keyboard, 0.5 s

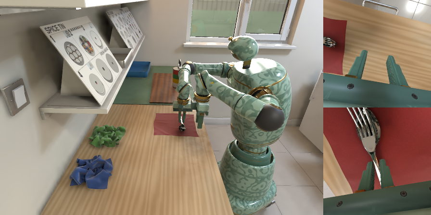R 132 648 1054, 0 100 0, -100 0 1, 12. L 184 512 812, 0 100 0, -1 0 -100, 40. Base. Camera 676, 1 47 88, 100 -2 0

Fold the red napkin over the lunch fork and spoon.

R> z12
